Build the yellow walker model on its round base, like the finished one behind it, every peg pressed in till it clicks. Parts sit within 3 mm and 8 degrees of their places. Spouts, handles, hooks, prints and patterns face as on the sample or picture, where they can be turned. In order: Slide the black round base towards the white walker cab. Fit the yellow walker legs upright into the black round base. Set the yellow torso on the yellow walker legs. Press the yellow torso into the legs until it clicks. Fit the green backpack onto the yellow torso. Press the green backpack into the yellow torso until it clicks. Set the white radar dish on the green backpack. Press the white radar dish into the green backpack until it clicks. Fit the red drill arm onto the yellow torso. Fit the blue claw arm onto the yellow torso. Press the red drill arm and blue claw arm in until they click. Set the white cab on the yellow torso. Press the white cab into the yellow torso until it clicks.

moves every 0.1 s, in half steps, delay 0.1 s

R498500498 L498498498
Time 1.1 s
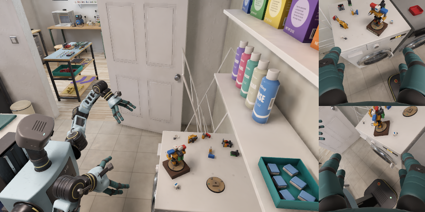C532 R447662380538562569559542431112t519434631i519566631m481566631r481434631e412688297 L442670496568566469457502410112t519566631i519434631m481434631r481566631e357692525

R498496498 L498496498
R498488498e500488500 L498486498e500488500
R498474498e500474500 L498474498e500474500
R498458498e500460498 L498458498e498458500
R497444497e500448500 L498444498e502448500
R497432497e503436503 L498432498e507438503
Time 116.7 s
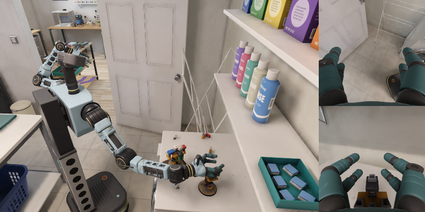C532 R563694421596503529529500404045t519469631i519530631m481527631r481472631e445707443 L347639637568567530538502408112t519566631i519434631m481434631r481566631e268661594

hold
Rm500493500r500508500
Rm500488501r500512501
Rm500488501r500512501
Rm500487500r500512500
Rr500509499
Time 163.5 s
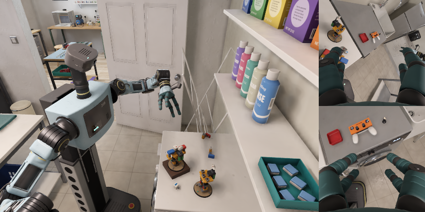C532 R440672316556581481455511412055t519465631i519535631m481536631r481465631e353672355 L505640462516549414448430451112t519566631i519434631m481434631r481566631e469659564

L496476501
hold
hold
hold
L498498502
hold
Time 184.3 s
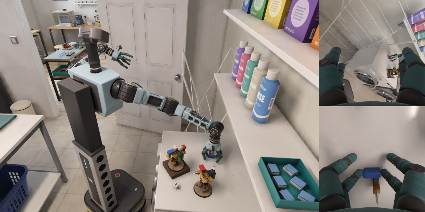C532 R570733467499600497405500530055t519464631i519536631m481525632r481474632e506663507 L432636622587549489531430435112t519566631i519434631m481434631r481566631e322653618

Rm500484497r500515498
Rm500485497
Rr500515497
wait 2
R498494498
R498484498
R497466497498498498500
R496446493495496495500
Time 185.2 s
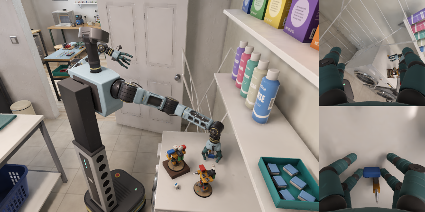C532 R570733467499600497405500530055t519464631i519536631m481524634r481475634e506663508 L432636622587549489531430435112t519566631i519434631m481434631r481566631e322653618

R490428482487488489500
R483414471479478482500
R474408457469468472500
R468404448461460466500
R464402443456454459500
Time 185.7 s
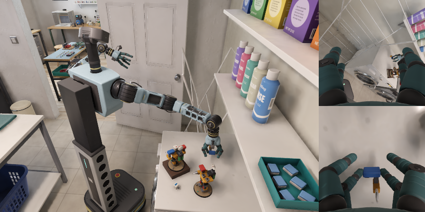C532 R569720464508599488403510521055t519464631i519536631m481524634r481475634e503662516 L432636622587549489531430435112t519566631i519434631m481434631r481566631e322653618

R463400445453452455500
R466398448452452453500
R466398450450454454500
R468400450450454454500
R467402446450454454500
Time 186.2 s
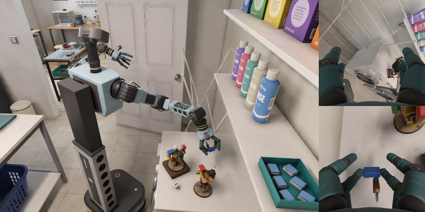C532 R563700453542585468409539484055t519464631i519536631m481524634r481475634e491669527 L432636622587549489531430435112t519566631i519434631m481434631r481566631e322653618

R464408434451450456500
R462414423450448460500e457576438
R458424417450446462500e460582413
R456434416449444465500
R450444417449444465500
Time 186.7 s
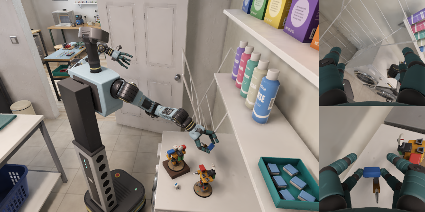C532 R557683441574557465435550443055t519464631i519536631m481524634r481475634e481682521 L432636622587549489531430435112t519566631i519434631m481434631r481566631e322653618

R448454416449444465500
R446470408449444465500
R450488399451444464500
R460510390453444464500
R473528389457442463500e477506355
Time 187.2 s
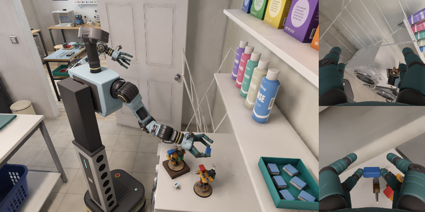C532 R549675425594529483473535410055t519464631i519536631m481524634r481475634e473694497 L432636622587549489531430435112t519566631i519434631m481434631r481566631e322653618

R488546396460444460500
R501556407464446459500
R511566430469456462500
R513574450476466468500
R511578475485478479500
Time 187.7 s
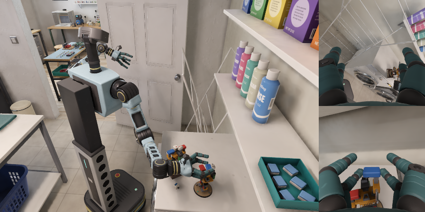C532 R546682408599507513512513402055t519464631i519536631m481524634r481475634e470693470 L432636622587549489531430435112t519566631i519434631m481434631r481566631e322653618

R507576494491488488500
R503562505
R500546508
R499528506
hold
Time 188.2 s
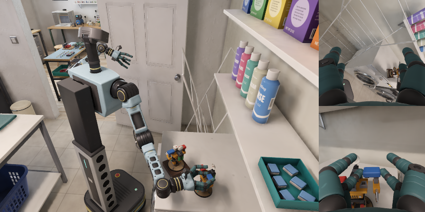C532 R548696405597496526526501403055t519464631i519536631m481524634r481475634e470690462 L432636622587549489531430435112t519566631i519434631m481434631r481566631e322653618

hold
hold
hold
hold
R498502502
R497504507498500498500
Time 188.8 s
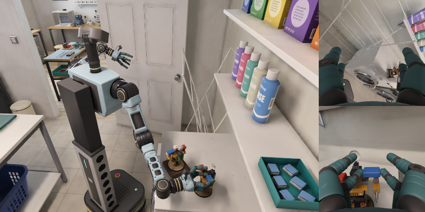C532 R548698405597496525526501403055t519464631i519536631m481524634r481475634e470690462 L432636622587549489531430435112t519566631i519434631m481434631r481566631e322653618

R496508511
R494510512498502498500
R496514509498502498500
R497516505
R498514502
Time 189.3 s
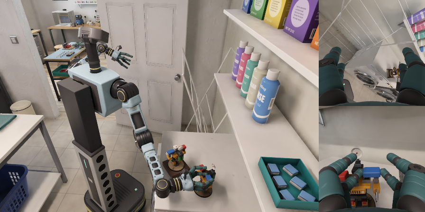C532 R548700407597496525525500403055t519464631i519536631m481524634r481475634e470691464 L432636622587549489531430435112t519566631i519434631m481434631r481566631e322653618

R498512500
hold
hold
hold
hold
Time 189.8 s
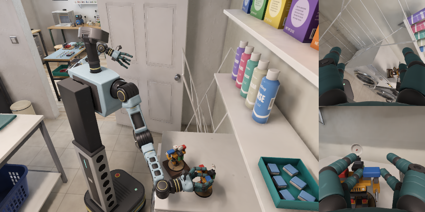C532 R548702407597496525525499403055t519464631i519536631m481524634r481475634e469691464 L432636622587549489531430435112t519566631i519434631m481434631r481566631e322653618

Rm500510500r500492500
Rm500516499r500488500
Rm500516499r500485499
Rm500508499r500494499
Rm500498499r500502499
Rm500494499r500506499
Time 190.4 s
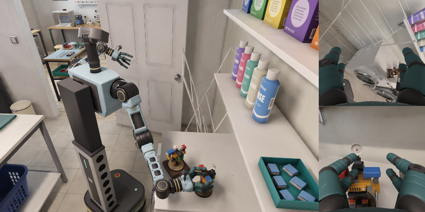C532 R548702407597496525525499403055t519464631i519536631m481538633r481463633e469691464 L432636622587549489531430435112t519566631i519434631m481434631r481566631e322653618

Rm500494499r500505499
Rm500496499r500503499
Rr500501499
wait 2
R498490500
R498482502
R499474513498500502500
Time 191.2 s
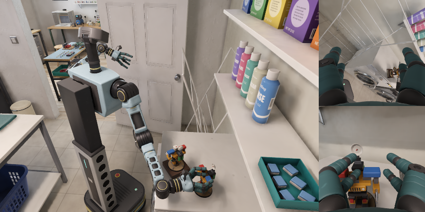C532 R548702407597496525525499403055t519464631i519536631m481532632r481469631e469691464 L432636622587549489531430435112t519566631i519434631m481434631r481566631e322653618

R498474527499498506500
R496480544498496511500
R494490555499496513500
R494502546
R495510532497498505500
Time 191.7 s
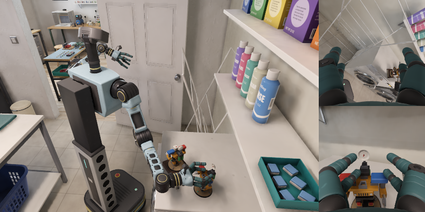C532 R548698413597501526526500403055t519464631i519536631m481532632r481469631e468693470 L432636622587549489531430435112t519566631i519434631m481434631r481566631e322653618

R497516515
R499518506496498501500
R498518500
R498522500496500499500m500499499
R500524500m500498499
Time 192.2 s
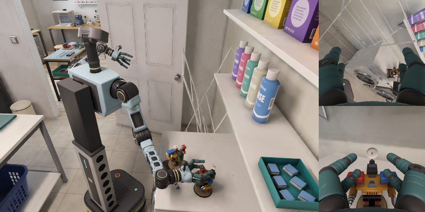C532 R547700417596503526526498404055t519464631i519536631m481532632r481469631e467694473 L431636622587549489531430435112t519566631i519434631m481434631r481566631e322653618

R502526498m500497498r500499499
R502526498498500502500m500495498r500498499
Rm500493498r500497499
Rm500492499r500496500
Rm500491500r500495500
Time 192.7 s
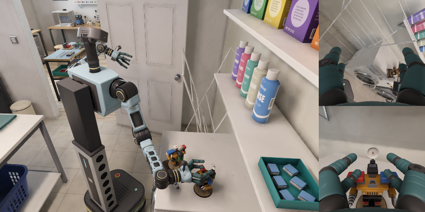C532 R547700417596501526526497404055t519464631i519536631m481532630r481469630e467694473 L431636623587549489531430436112t519566631i519434631m481434631r481566631e322653618

Rm500491501r500495501
Rm500491502r500495502
Rr500496502
R502528500m500493500r500497502
R502528502497498505500m500494498r500498501
Rm500496497r500499500
